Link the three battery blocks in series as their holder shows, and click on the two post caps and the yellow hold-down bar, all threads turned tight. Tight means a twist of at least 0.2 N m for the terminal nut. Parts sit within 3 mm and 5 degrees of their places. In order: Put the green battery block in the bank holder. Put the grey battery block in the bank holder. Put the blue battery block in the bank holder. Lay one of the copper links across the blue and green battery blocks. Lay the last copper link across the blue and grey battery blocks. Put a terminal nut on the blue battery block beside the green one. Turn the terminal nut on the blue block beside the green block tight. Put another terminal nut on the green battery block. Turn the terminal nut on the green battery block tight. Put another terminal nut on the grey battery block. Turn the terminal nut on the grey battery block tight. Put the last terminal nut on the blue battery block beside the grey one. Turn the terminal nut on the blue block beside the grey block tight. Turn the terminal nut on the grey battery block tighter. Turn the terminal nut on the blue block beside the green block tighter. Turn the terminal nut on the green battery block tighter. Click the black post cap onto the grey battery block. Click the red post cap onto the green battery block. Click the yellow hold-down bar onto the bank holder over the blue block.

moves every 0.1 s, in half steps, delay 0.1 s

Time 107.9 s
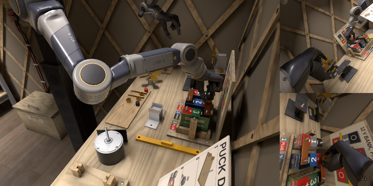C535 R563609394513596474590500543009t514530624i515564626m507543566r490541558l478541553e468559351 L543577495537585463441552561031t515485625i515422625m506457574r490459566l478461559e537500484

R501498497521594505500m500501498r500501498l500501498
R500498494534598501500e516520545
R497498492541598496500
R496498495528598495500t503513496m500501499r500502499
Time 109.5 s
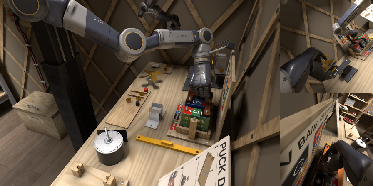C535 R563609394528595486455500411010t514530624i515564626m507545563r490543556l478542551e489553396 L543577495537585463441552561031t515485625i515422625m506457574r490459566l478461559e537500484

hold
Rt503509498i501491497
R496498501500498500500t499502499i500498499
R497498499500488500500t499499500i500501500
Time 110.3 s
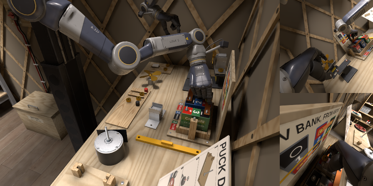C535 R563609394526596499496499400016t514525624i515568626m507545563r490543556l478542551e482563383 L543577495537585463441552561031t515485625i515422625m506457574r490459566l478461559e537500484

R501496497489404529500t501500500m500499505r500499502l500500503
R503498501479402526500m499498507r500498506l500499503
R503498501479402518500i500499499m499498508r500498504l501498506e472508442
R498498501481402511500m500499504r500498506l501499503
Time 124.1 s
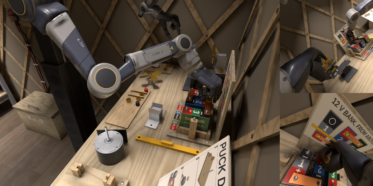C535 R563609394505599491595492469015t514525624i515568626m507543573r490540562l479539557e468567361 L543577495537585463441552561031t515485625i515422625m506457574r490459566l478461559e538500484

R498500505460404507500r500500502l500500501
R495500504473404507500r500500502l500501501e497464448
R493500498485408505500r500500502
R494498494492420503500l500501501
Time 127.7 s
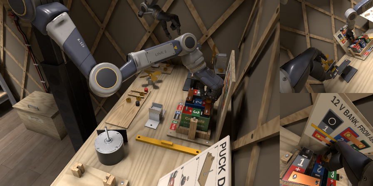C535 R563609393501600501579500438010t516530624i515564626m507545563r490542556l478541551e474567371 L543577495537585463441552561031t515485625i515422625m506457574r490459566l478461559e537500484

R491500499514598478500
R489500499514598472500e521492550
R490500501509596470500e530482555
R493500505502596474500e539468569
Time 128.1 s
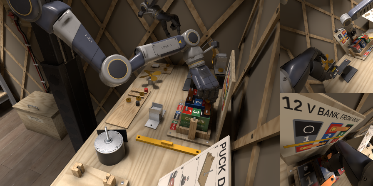C535 R562609393521598504515500401010t516529624i515564626m507545563r490542556l478542551e479565383 L543577495537585463441552561031t515485625i515422625m506457574r490459566l478461559e537500484

R495500504499586484500e547450575
R497500503500570494500
R497500503499542498500
R496498501500516500500
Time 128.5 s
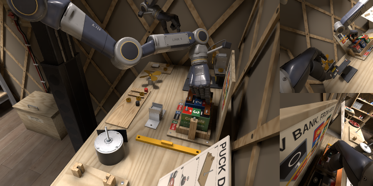C535 R562609394528595487458500409010t515529624i515564626m507545563r490542556l478542551e488555397 L543577495537585463441552561031t515485625i515422625m506457574r490459566l478461559e537500484

hold
hold
R496500499500496500500t500511497i502488496r499501500
R497500497500490500500t500504499i501495499r500501500
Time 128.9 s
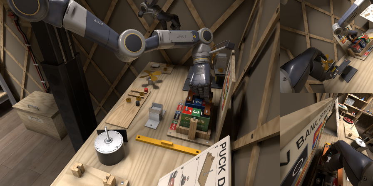C535 R562609394527595486455500411010t515529624i515564626m507545563r490542556l478542551e488554397 L543577495537585463441552561031t515485625i515422625m506457574r490459566l478461559e537500484

R497498497500470500500t500499500i500501500r500499500
R496498495500446500500t500498500i500502500r500499500
R497498492501426508500t500497500i500502500
R500498494499410522500t500496500i500503500
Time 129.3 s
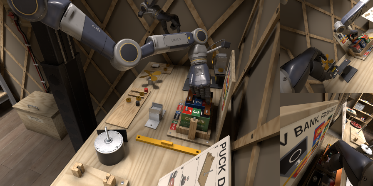C535 R562609394529596495484500401013t515528624i515566626m507545563r490542556l478542551e481564386 L543577495536585463441552561031t515485625i515422625m506457574r490459566l478461559e537500484

R503498497489402529500e474516437
R504498501480400528500t500499500m500499504r500500503l500499503
R503498501477402520500m500500506r500499504
R498498501481402511500m499500506r500497504l501498506
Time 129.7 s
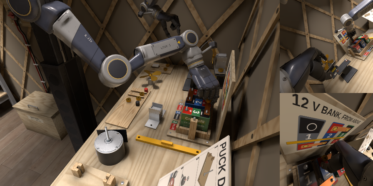C535 R563609394509600500555495417017t515525624i515569626m507544565r490542558l478541552e475568373 L543577495536585463441552561031t515485625i515422625m506457574r490459566l478461559e537500484

R496498499482400508500m499500506r500499506l500499504e457510437
R496500499480400509500i500499499m500499505l500500502
R497500503469402509500l500500502
R498500507458402508500m500500502r500500502l501499503e497474454
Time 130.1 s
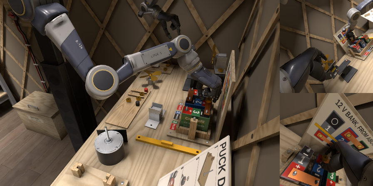C535 R562609394505599489597492479016t515525624i515568625m506543573r490540564l478540557e467568361 L542577495537585463441552561031t515485625i515422625m506457574r490459566l478461559e537500484

R498498505464404506500
R496500499479408507500r500500501
R492500496491414505500e497462448
R493498492499420503500
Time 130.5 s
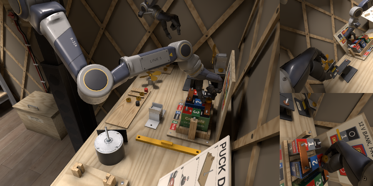C535 R563609394515595474587500550016t515525624i515568625m506543574r490540566l479539559e467561350 L543577495537585463441552561031t515485625i515422625m506457574r490459566l478461559e538500484

R495498491500426500500
R498498494500428500500
R496498495500428500500
R497496497502428499500
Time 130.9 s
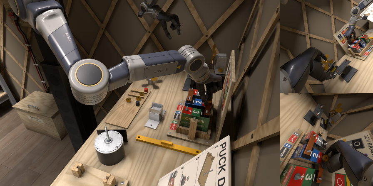C535 R562609393527595485547501589016t515525624i515569625m506543574r490540566l479539560e468555347 L543577495537585463441552561031t515485625i515422625m506457574r490459566l478461559e537500484

R497498499502430499500
R497498499502436499500
R497498499502460499500
R498496501500486500500
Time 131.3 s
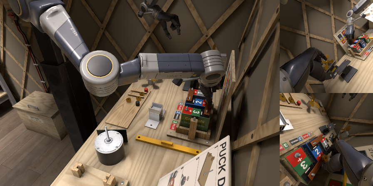C535 R563609393531595501500499600016t515525624i515568625m506543574r490540566l479539560e476552352 L543577495537585463441552561031t515485625i515422625m506457574r490459566l478461559e537500484

R496498499
hold
hold
hold
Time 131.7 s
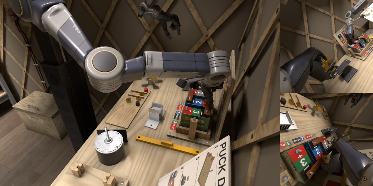C535 R562609394531595501497499600016t515525624i515568625m506543574r490540566l479539560e476552353 L543577495537585463441552561031t515485625i515422625m506457574r490459566l478461559e537500484

Rt500505500i500496500
R498500501
R498500501500502500500t500505500i500496500
R497500499499504498500t500501500i499500500
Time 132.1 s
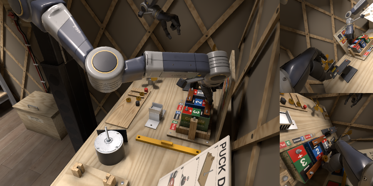C535 R563609394530595501498499600011t515528625i515566625m506543574r490540566l479539560e476552353 L543577495537585463441552561031t515485625i515422625m506457574r490459566l478461559e537500484

R497498499499512498500t500505498i500496499m500500499r500500499l500501499
R498498501500522500500t500510497i501491497m500500497r500500497l500500498
R499500503500542500500t501512496i502487496l501500497e476508479
R499500503500562500500m500500497r500500497l501501497
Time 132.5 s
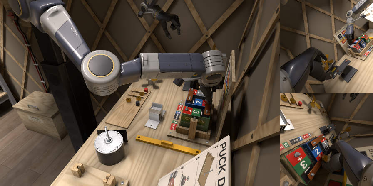C535 R563610394530595495516500599009t515530624i515565625m506543572r490540564l479539558e472554350 L543577495537585463441552561031t515485625i515422625m506457574r490459566l478461559e537500484

R497500503500572500500m500500497r500500497l501501497e464524487
R497498503500574500500m500500497r500500497e468546511
R499498503500576500500m500500497r500500497l500500498
R501498502500578500500e491532529
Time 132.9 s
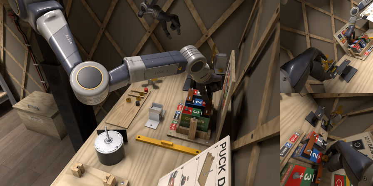C535 R563610394523595480566500575009t514530624i515565625m507544568r490540560l479540554e466561350 L543577495537585463441552561031t515485625i515422625m506457574r490459566l478461559e537500484

R501498502502578499500m500500497r500501497l500500498
R501498502507584502500
R502498499513594506500m500500497l500501498
R502496495527600505500e525510548
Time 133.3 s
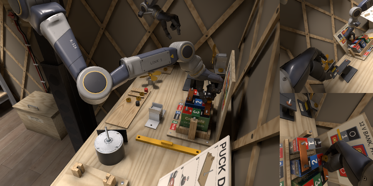C535 R563610394505597476598500520009t514530624i515565625m507544565r490541557l479540552e468567360 L543577495537585463441552561031t515485625i515422625m506457574r490459566l478461559e538500484

R499496492540600499500t503511497m500501498r499501499
R497498491534600495500
R495498493521600495500e530496545
R494498496514598491500t502512497i501490497r500502499l500501499e535488547
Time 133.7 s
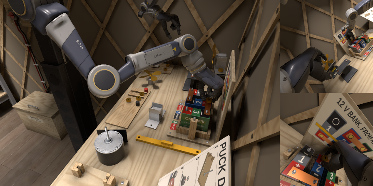C535 R563609393499600500585500447009t515530624i515564625m507545563r490542557l478541551e472568369 L543577495537585463441552561031t515485625i515422625m506457574r490459566l478461559e537500484

R495498498514598487500
R493498498514600478500
R491500499514600472500
R490500501509598470500
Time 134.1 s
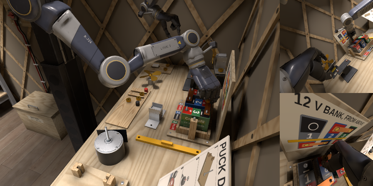C535 R563610394517598505525500403009t515530624i515564625m507545563r490543556l478542551e477567381 L543577495537585463441552561031t515485625i515422625m506457574r490459566l478461559e538500484

R492500503501598472500e541466564
R495500504499586484500e551446567
R499498503500570494500
R496498501499544498500
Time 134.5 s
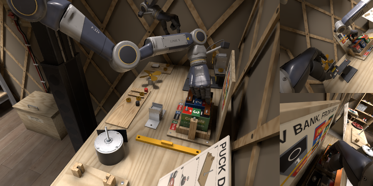C535 R563610394528595489462500408009t515530624i515564624m507545563r490543556l478542551e487557395 L543577495537585463441552561031t515485625i515422625m506457574r490459566l478461559e537500484

R496498499500516500500
hold
R495498498
Rt502510498i502490498
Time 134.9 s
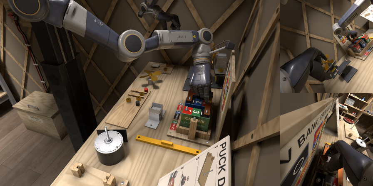C535 R563610394528595487455500411009t515530624i515565625m507545563r490543556l478542551e488554398 L543577495537585463441552561031t515485625i515422625m506457574r490459566l478461559e537500484

Rt501504499i501496499
R495498498500496500500t499500500i500501500
R497498497500476500500t500499500i500502500
R496498495500452500500t500499500
R495498493502432506500
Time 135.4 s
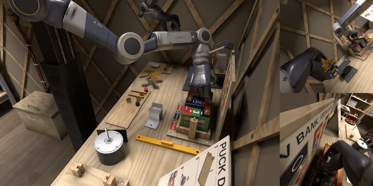C535 R563609394529595490467500405012t515529624i515567625m507545563r490543556l478542551e484561392 L543577495536585463441552561031t515485625i515422625m506457574r490459566l478461559e537500484

R500498494500414517500
R503498497492404526500i500499500
R502498499481400530500e479510446
R501498502477400525500t500501499
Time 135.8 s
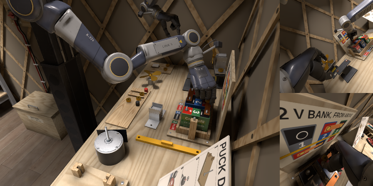C535 R563609394516599503533497406013t515528624i516567625m507545563r490543556l478542551e476567378 L543577495537585463441552561031t515485625i515422625m506457574r490459566l478461559e537500484

R501498502481400513500
R498500501484400508500i500499500e455514437
R496498499479400507500
R496498501471400508500
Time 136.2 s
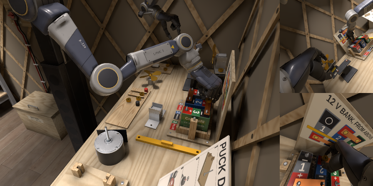C535 R563609394506600494589492456012t515528623i515567625m507545563r490543556l478542551e468570365 L543577495537585463441552561031t515485625i515422625m506457574r490459566l478461559e538500484

R498500505459402510500i500498499e494480453
R496500506458404508500
R494500502475408507500
R493500498491412505500i500498499e497462448
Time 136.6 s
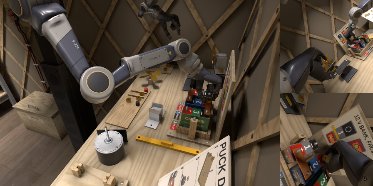C535 R563610394511596473595497530012t515528623i515566625m507545563r490543556l478542551e466565355 L543577495537585463441552561031t515485625i515422625m506457574r490459566l478461559e537500484

R494498494497418503500
R495498491500426500500t499500501
R495498493503428501500i500498500
R496498495501426502500i500501500m500499511r500497510l501497509
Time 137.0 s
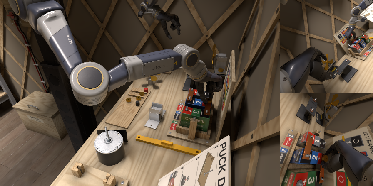C535 R562610394524595481561500579012t515528624i515566624m507545563r490543556l478542551e467558348 L543577495537585463441552561031t515485625i515422625m506457574r490459566l478461559e538500484

R498498494500424500500t500497500i500502501m500499508r500498507l501498506
R497498497502426499500r500499505
R497498499502432499500m500500502r500500502l500500502
R497496499502450499500r500500502
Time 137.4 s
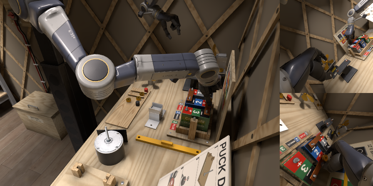C535 R563610393530595497510500599015t515525624i515569625m507543571r490541563l479540557e475553352 L543577495537585463441552561031t515485625i515422625m506457574r490459566l478461559e538500484

Rm500500502r500500502
Rm499500502l500500501
Rr500499501
hold
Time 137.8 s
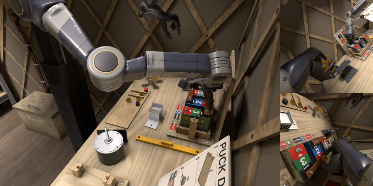C535 R563609394531595503494499600016t515525624i515569625m506543573r490541565l478539559e477552354 L543577495537585463441552561031t515485625i515422625m506457574r490459566l478461559e538500484

Rt500504500i500495500m500501501
hold
Rt500504500i500495500
R496498501499502498500t500504500i500499500
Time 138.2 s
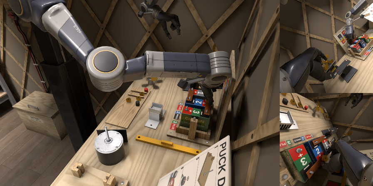C535 R563609394530595502495499600011t515528624i515566626m506543574r490540566l478539559e477552354 L543577495537585463441552561031t515485625i515422625m506457574r490459566l478461559e538500484

R496498501499508498500t500502499i500497499
R496500501500516500500t501507498i501492498m500500498r500500498l501500499
R496500501500534500500t501511497i502488497m500500497r500500497l501500497
R498500501500556500500t502512497i502488497m500500497r500500497e466516474
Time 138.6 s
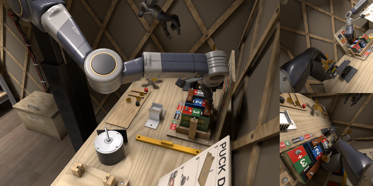C535 R563610394531595499505500600010t514529624i515564625m506544573r490540565l479539558e473555351 L543577495537585463441552561031t515485625i515422625m506457574r490459566l478461559e538500484

R496500501500570500500t502513497m500500497r500500497l501500497
R497498503500574500500i501488496m500500497r500500497e465540502
R499500503501576502500m500500497r500500497l500501498e471552525
R501498502500580500500m500500497r500500497l500500498
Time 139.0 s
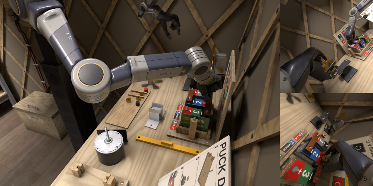C535 R562610394526595484554500584009t514530624i515564625m506544569r490540561l479539555e465562351 L543577495537585463441552561031t515485625i515422625m506457574r490459566l478461559e537500484

R501498502500580500500
R501498502503584501500t503511497m500500497r500501498l500501498
R502498499508592504500
R501498497520598504500m500500497r500501498
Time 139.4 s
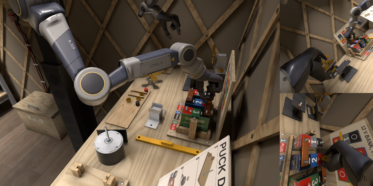C535 R563610394510596474593500537009t514530624i515564625m506544566r490540558l479540553e467567359 L543577495537585463441552561031t515485625i515422625m506457574r490459566l478461559e537500484

R499496492537598502500
R497498491539598497500m500501498r499501499l500501499e515506537
R495498493528598495500
R494498496518598492500
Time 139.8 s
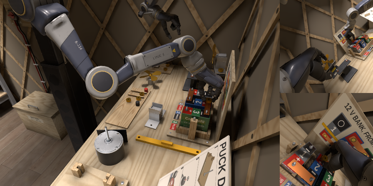C535 R563609394499600496593500464009t515530624i515564625m506545563r490541557l478541551e470569369 L543577495536585463441552561031t515485625i515422625m506457574r490459566l478461559e538500484

R495498498513600489500r500502499
R493498498514600485500
R491498499515598476500e526488546
R489500499510598469500e525486547
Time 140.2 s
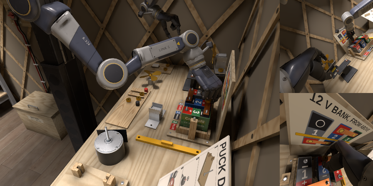C535 R563610393510599505543500410010t512529624i515563625m506545563r490543556l478542551e476568380 L543577495537585463441552561031t515485625i515422625m506457574r490459566l478461559e538500484

R492500503505598466500t507512497e531478559
R496500506500588477500e542462566
R502498506499574490500
R503498503501548497500
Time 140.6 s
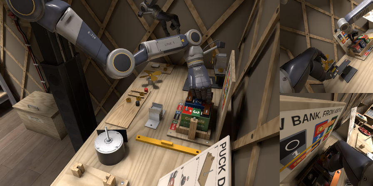C535 R561610394529595493476500403008t511530624i515562625m506545563r490543556l478542551e484561393 L542577495537585463441552561031t515485625i515422625m506457574r490459566l478461559e537500484

R504498501501520497500
hold
Rt509509497i501490497
hold
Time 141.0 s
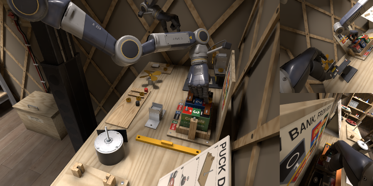C535 R561610394528595488461500408006t511532623i515562625m506545563r490543556l478542551e486558396 L542577495537585463441552561031t515485625i515422625m506457574r490459566l478461559e537500484

R506498498502506499500t510510498
R508498497502518499500
R508496497502518499500
R506498498
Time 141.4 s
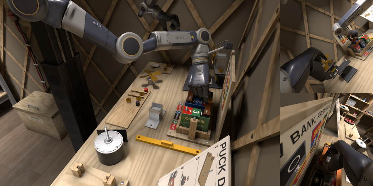C535 R562610394527595486453500412006t511533623i515562625m506545563r490543556l478542551e489553400 L542577495537585463441552561031t515485625i515422625m506457574r490459566l478461559e537500484

hold
hold
Rt508506498i501493498
R505498496t502502500i500498500
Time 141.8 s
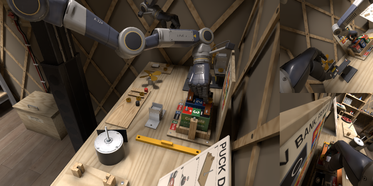C535 R562610394526595486452500412005t511533623i515562625m506545563r490543556l478542551e489553400 L542577495537585463441552561031t515485625i515422625m506457574r490459566l478461559e537500484

Rt500499500i500501500
Rt501498500i500502500
Rt502496500i500503499
Rt502495500i500503500m500500501
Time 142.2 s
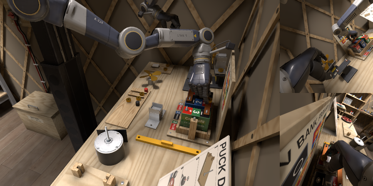C535 R562610394527595486452500412010t510531623i515566625m506545563r490543556l478542551e489552400 L543577495537585463441552561031t515485625i515422625m506457574r490459566l478461559e537500484

Rt503491501i500506500m500499505r500499502l500500503
Rt503493501i500506500m500498507r500498506l500499504
Rt503496501i500503500m500499507r500499504l501498506
Rm500500506r500497504l500499503
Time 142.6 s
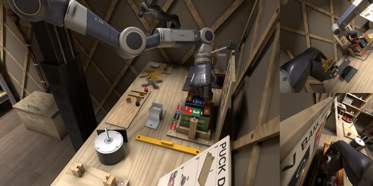C535 R563609394527595486452501412020t513522624i515572625m506543569r490541560l478541554e489552400 L543577495537585463441552561031t515485625i515422625m506457574r490459566l478461559e538500484

Rt501499500r500498504l500500502
Rl500500502
R494494500500498500500m500500502
R489478506500492500500r500501502
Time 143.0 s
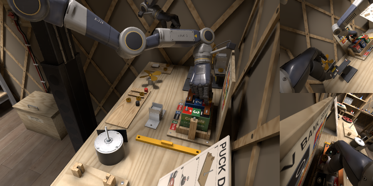C535 R563609394527595486452501412022t514521624i515573625m506543573r490539564l478540558e489553400 L543577495537585463441552561031t515485625i515422625m506457574r490459566l478461559e537500484

R479466514500482500500
R465476527501466502500l501499501
R452490538501452504500
R444496545499442504500
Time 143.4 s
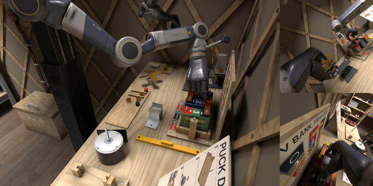C535 R558605399528596492470501405022t515521624i515573625m506543574r490540566l479539559e481564392 L543577495536585463441552561031t515485625i515422625m506457574r490459566l478461559e537500484

R438500553499436504500
R437500558499434504500e445546464
R437498558499434504500e448536467
R437498556500434506500e448534471
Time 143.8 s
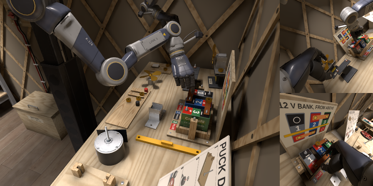C535 R545604412525597505519500402022t515521624i515573625m506543574r490540566l479539559e468575385 L543577495537585463441552561031t515485625i515422625m506457574r490459566l478461559e537500484

R437498558499434504500e449530475
R435498556498434505500
R428498556496432506500
R420500557495432504500
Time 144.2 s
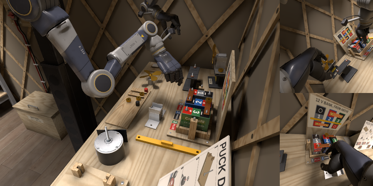C535 R530604425516598514565500424022t515521624i515573625m506543574r490540566l479539559e457581380 L543577495536585463441552561031t515485625i515422625m506457574r490459566l478461559e537500484

R413500555493434505500e443522488
R406498552491438505500e444518490
R398498548489442506500e436518499
R397500531489458504500e429518508
